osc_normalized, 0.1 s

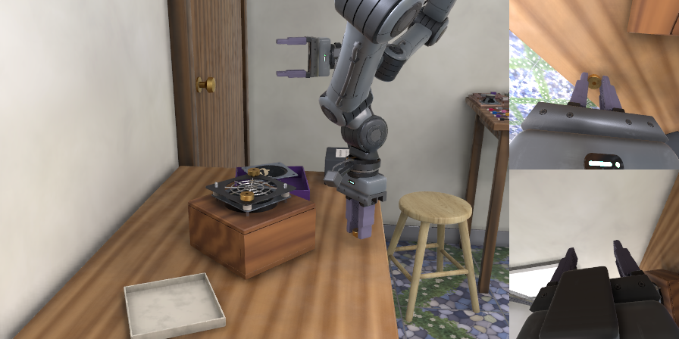R 505 -100 345, 95 33 0, 0 0 -100, 70. L 270 229 42, 0 0 -100, 71 -71 0, 25. Base. Camera 219 1211 508, 25 -91 -33, -97 -26 -2

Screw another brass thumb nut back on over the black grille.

[0.000, 0.000, 0.000, 0.000, 0.000, 0.000, -0.48, -0.001, -0.002, 0.117, -0.001, -0.002, 0.250, 1.00, 0.000, 0.000, 0.000]
